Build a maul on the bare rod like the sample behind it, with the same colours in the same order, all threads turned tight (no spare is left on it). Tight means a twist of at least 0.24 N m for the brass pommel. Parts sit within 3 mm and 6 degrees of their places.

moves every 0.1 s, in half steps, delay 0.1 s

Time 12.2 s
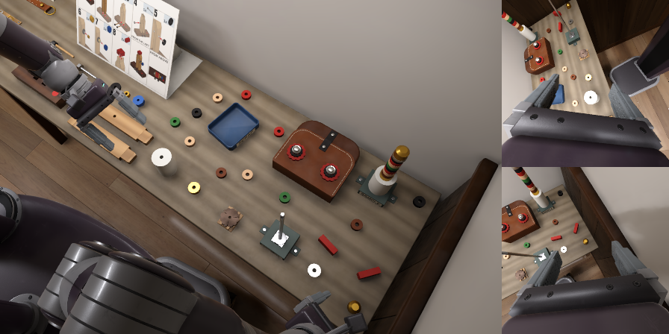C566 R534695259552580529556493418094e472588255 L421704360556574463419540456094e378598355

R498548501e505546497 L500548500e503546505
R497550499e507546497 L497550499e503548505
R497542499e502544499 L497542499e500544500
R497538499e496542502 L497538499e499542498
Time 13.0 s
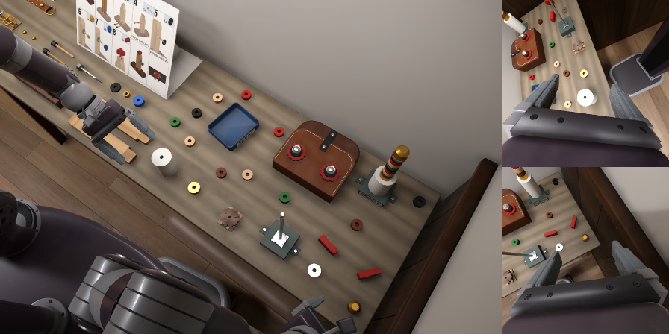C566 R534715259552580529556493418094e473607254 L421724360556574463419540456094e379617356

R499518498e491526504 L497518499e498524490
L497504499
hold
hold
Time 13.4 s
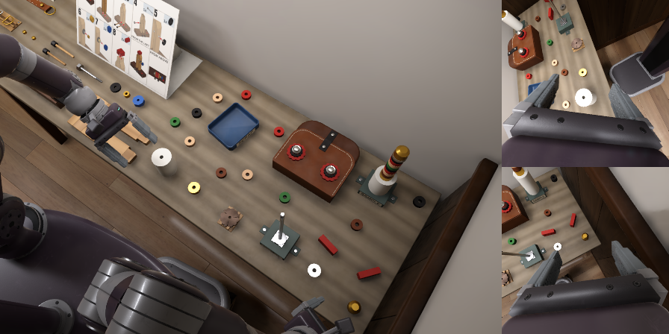C566 R534718259552580529556493418094e471612255 L421727360557574463419540456094e378622354

hold
hold
R507512519502496499497 L497510503494486501500
R517526541502492499491 L494520507489472501500
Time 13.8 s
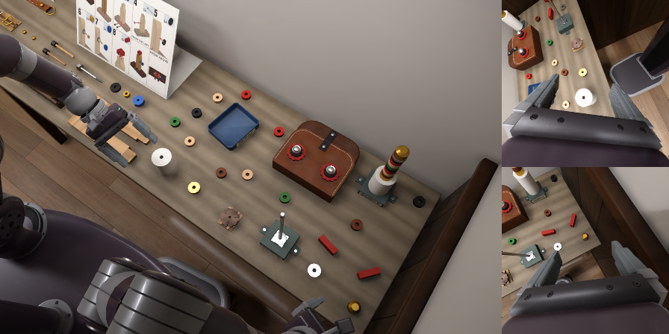C566 R534719259552580529557493418093e471612255 L421728361557574464420540455094e378622354

R526540561504488498500 L495524509487468500500
R532550574505486497494 L496524511487468500497
R535556581506486499500 L495526509487466501500
R537558584507484497495 L495524509487466501500
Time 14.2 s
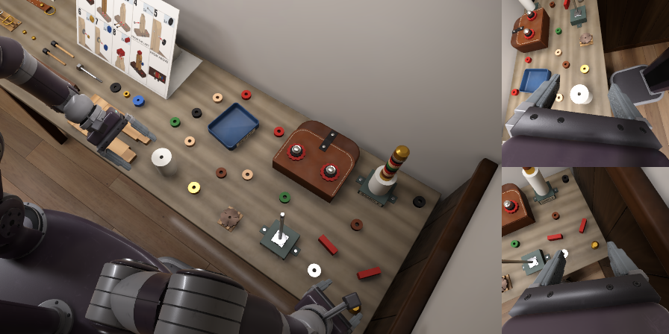C566 R541729273550579536564495423079e482619257 L420733363565571471433534433091e377626359

R535558585507484497500 L495524509485466500500
R535558585507484497494 L493524510485468500500
R535556585507484497500 L493524510487468500500
R535556585507484497494 L493524510487466501500
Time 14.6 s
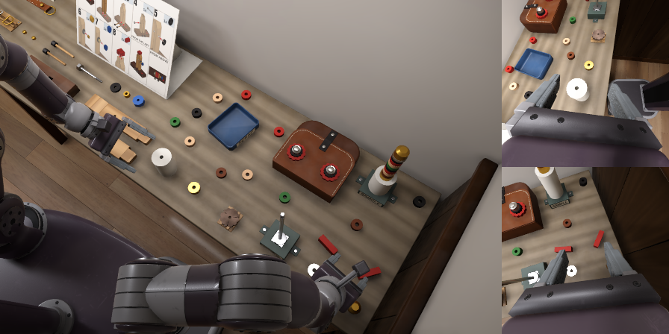C566 R549742292546576545572497431068e496631264 L420739365570568480452525416091e375631363

R535556585507482497500 L493524510487466501500
R536556583507484497494 L493524510487468500497
R535556581507484497500 L493524510487468500500
R531552578505486497497 L493524508487468501500
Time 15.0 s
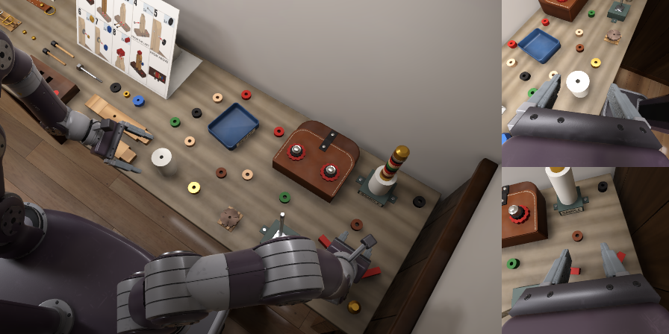C566 R557755310541573554580499440056e507646273 L419744367573567491475515404088e374636367

R525540563505488497500 L493524508487466501500
R518528544505490497500 L491524509487466501500
R509514524 L491522509487470501500
R503504512 L493518508489472501497
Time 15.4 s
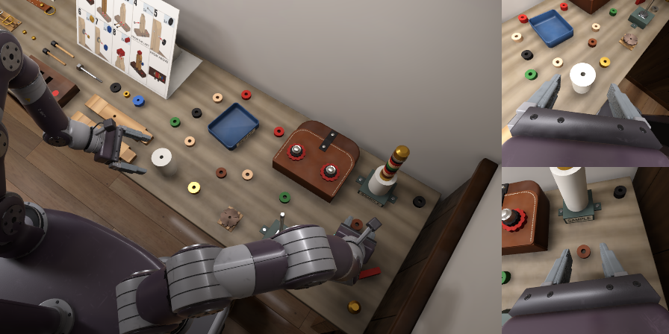C566 R562763322536571560585501448053e514658280 L417750370573568503500505400088e374641370

L495512504493480499497
L496506502
hold
L497500499500500500500
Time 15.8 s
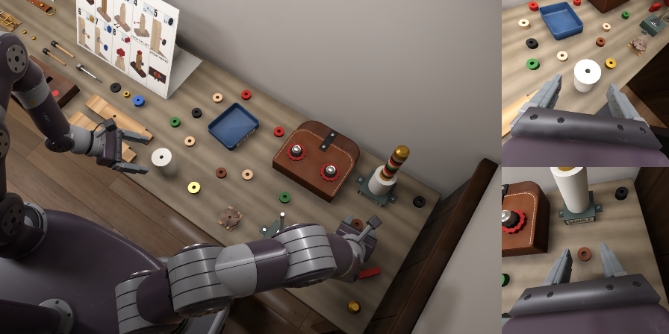C566 R563764323537571560585500448053e514659281 L417752371573568508511500401085e375644372

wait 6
R497496499 L497498497
hold
hold
L497498499
R497498499
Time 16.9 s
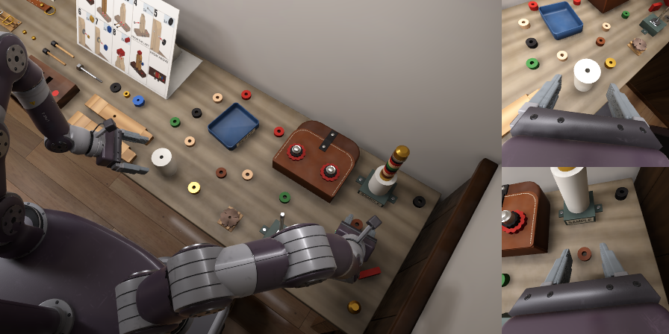C566 R563763323537571560585500447053e514659281 L417752371573568508511500401085e375644372

L500500500
L515510500
L534520502
L547530502
L552536503
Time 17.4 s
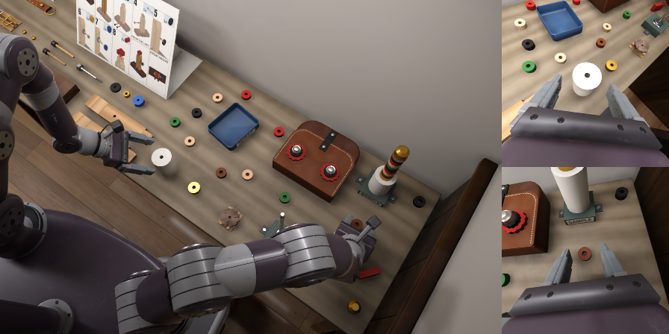C566 R563763323537571560585500447053e514659281 L422756371573568508511500401085e379647372

L536536501
L515530500
L502516499
hold
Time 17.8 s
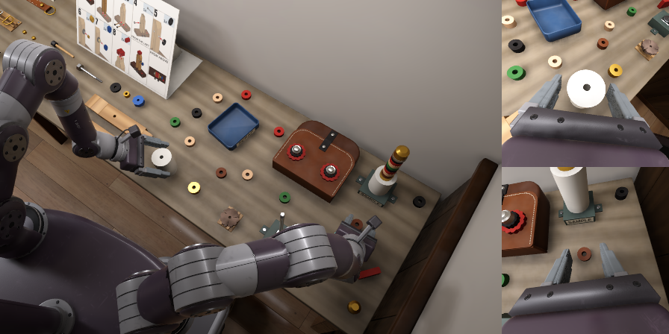C566 R563763323537571560585500447053e514659281 L429763371573568508511500401085e388654373

L497500499
L499500498500500500460
L499498498500500500460
L497498499500500500460
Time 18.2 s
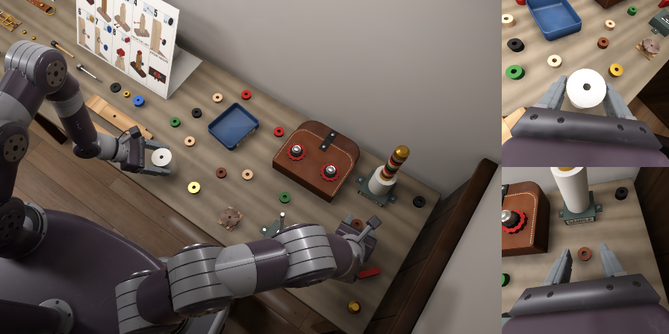C566 R563763323537571560585500447053e514659281 L429763371573568508511500401060e388655373

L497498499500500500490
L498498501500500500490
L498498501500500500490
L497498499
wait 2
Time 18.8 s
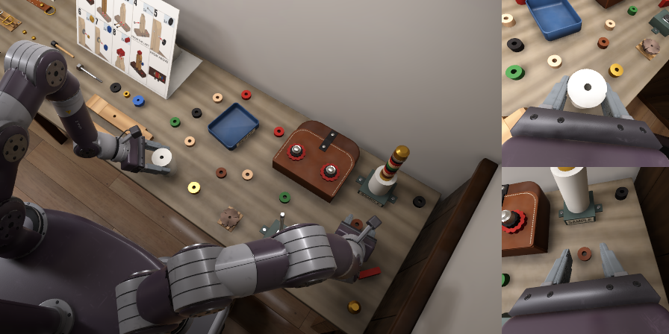C566 R563763323537571560585500447053e514659281 L429763371572568508511500401059e388655373

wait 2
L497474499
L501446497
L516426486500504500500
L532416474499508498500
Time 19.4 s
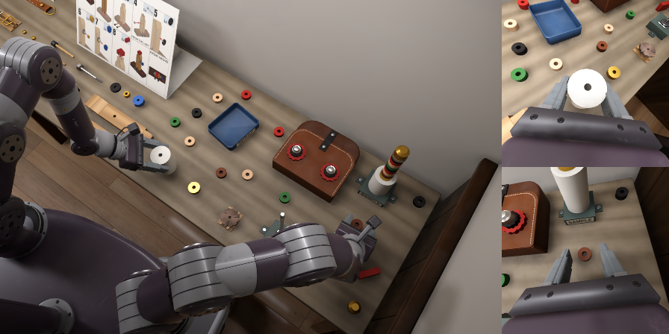C566 R563763323537571560585500448053e514659281 L429758371572569508511500401060e388650371

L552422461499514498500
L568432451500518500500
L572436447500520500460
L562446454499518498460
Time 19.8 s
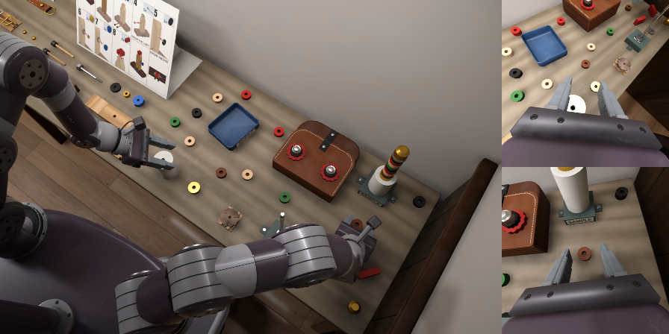C566 R563763323537571560585500447053e514659281 L440742364573569502502500400049e393633357

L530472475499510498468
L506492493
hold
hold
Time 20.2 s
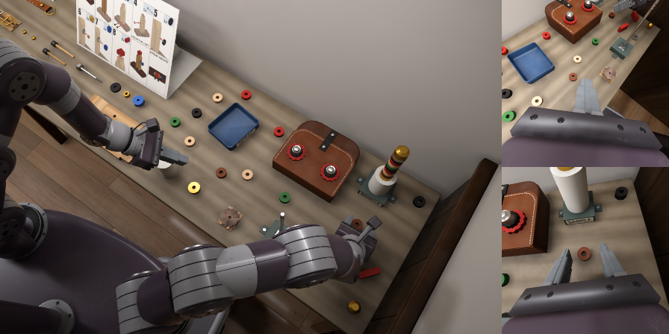C566 R563763323537571560585500447053e514659281 L448735357573569496494500400000e396628349

hold
L480498505500498500511
L459500510500494500531
L439506519500492500500
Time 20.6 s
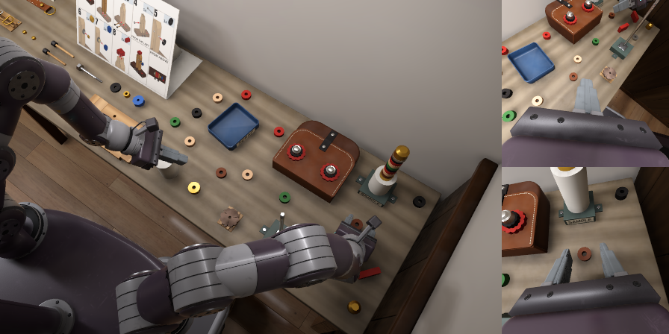C566 R563763323537571560585500448053e514659281 L448735358573568496494500400000e395628350

L428514525500490500523
L421526525500490500500
L421538525500490500520
L429550524500488500500
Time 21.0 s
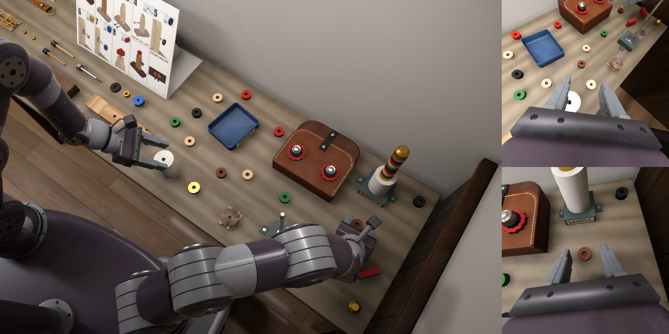C566 R563763323537571560585500448053e514659281 L433738363573568501502500400054e386630357

L440554519500488500512
L458548513500492500500
L473536508501494502500
L484522503
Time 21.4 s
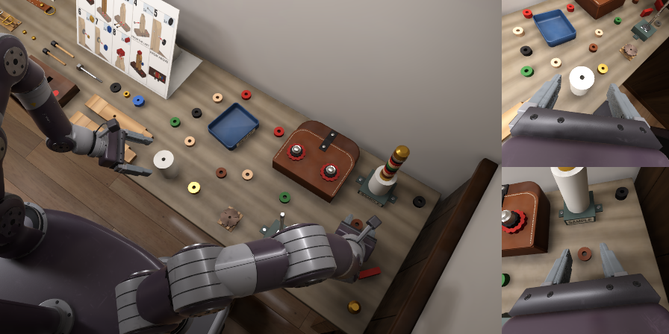C566 R563763323537571560585500448053e514659281 L420749367573568506509499400086e378641368

L491510500
hold
hold
hold
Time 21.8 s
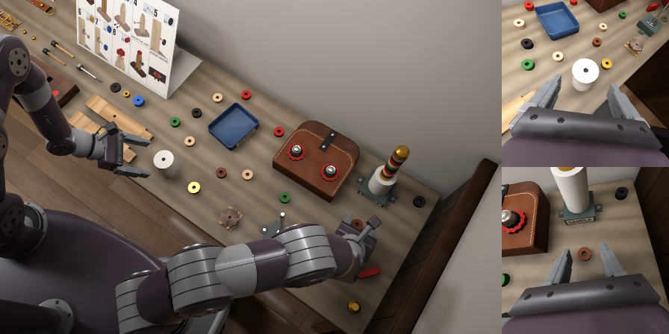C566 R563763323537571560585500447053e514659281 L418752368573568508511500401086e377644370

L514512502
L533524505
L548534504
L551540505
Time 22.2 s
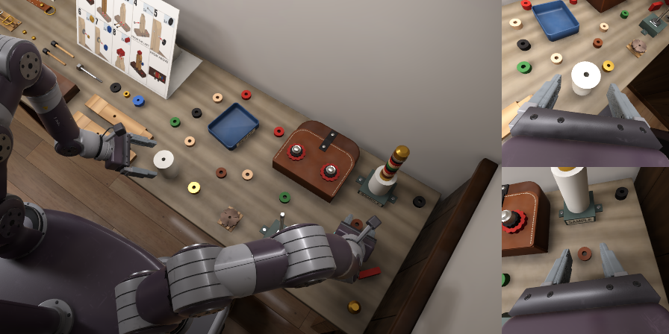C566 R563763323537571560585500447053e514659281 L423756369573568508511500401086e381647371

L535540504
L516534501
L504518500
hold
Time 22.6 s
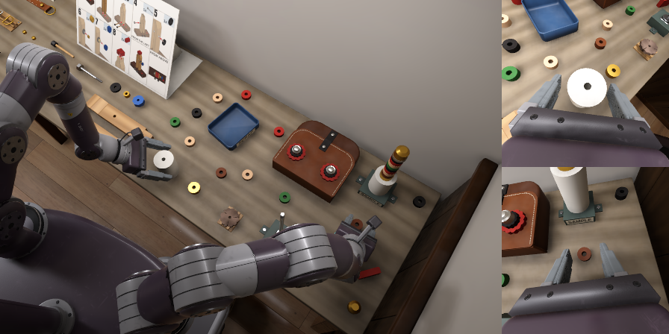C566 R563763323537571560585500447053e514659281 L430764370572569507510500401086e390655372

L497498499
L497498499500498500460
L497498499500498500460
L497498499500500500460
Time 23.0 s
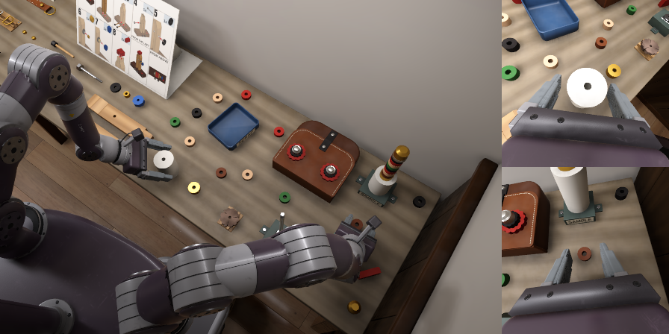C566 R563763323537571560585500447053e514659281 L430764370572569508511500401086e390656372

hold
hold
L497500499501500497460
L497500499501500497460
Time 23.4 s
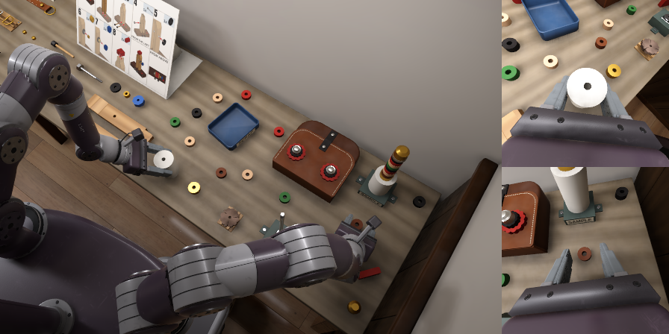C566 R563763323537571560585500447053e514659281 L430764370572569508511500401057e390656372

L497500499500500500490
L497500499500500500490
L497500499500500500490
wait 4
L497476499
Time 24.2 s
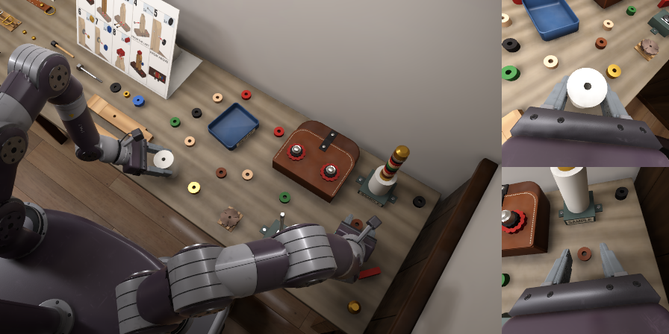C566 R563763323537571560585500447053e514659281 L430764370573568508511500401057e390656372

L500450496
L514428487500504500500
L531416477500510500500
L551418463500514500500
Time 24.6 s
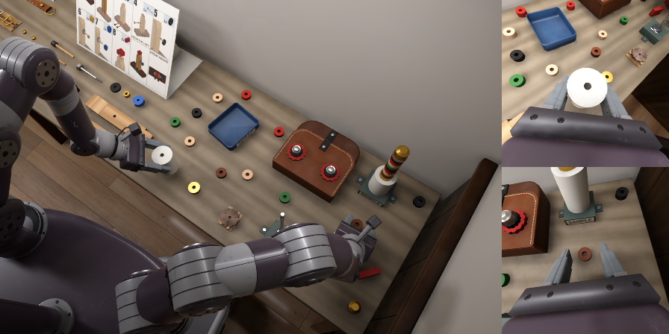C566 R563763323537571560585500447053e514659281 L432753368572569507510500400057e390647367

L566426452499518498500
L571434450501520497500
L572436447501520497500
L572434447499520498500
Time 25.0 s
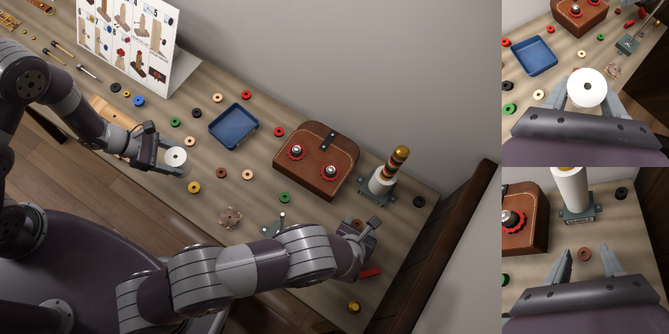C566 R563764323537571560585500447053e514659281 L447738358573569498497501400057e396631352

L572432447499522498500
L571434448499522498500
L571434450499520498500
L571434450499520498500
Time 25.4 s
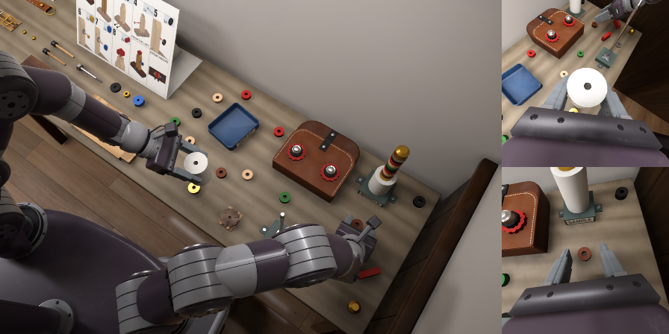C566 R563763323537571560585500447053e514659281 L463724346571569486481500402057e399622338

L573432449501520497500
L572432447501520497500
L571432448499520498500
L571434448499520498500
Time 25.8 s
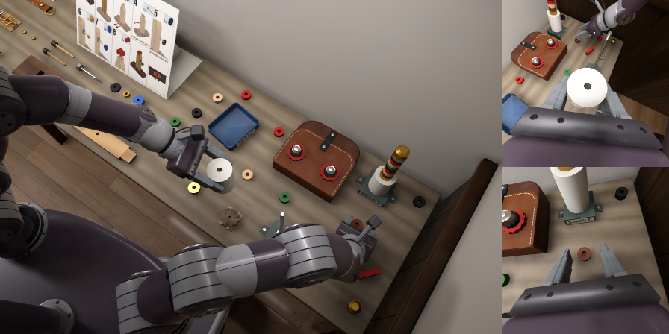C566 R563763323537571560585500447053e514659281 L479711335569569476467500406057e400617329

L573436449499520498500
L576444445499520498500
L580458444501518497500
L581478445501510497500
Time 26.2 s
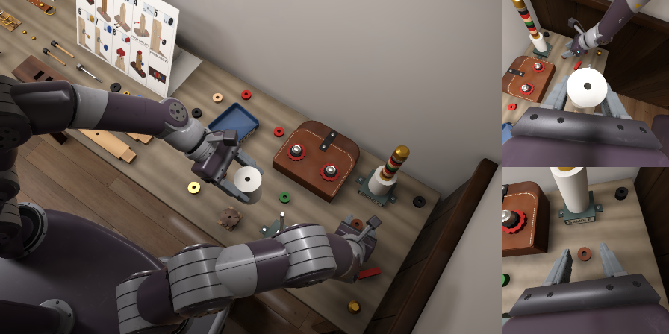C566 R563763323537571560585500447053e514659281 L495699323564569466453500412057e404618324

L575494448499504498500
L558502458
L539506471
L520504486
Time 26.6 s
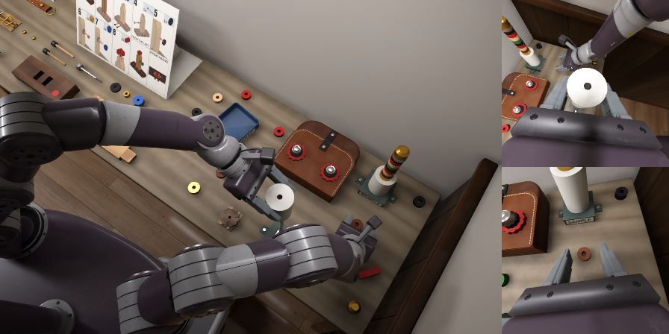C566 R563764323537571560585500447053e514659281 L510698314563569464450500413057e414624321

hold
hold
hold
hold
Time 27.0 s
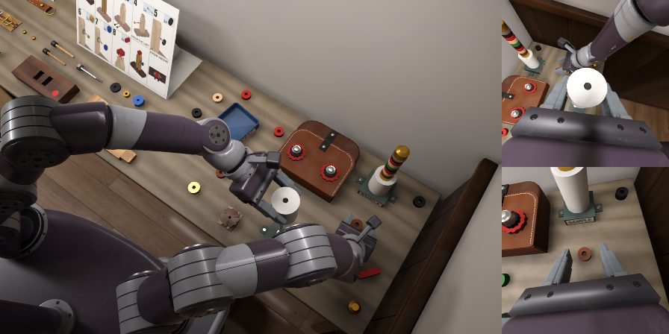C566 R563763323537571560585500447053e514659281 L512699313563568464450500413057e416626320

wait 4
L493506499
L493514499
L494512501
L496506500
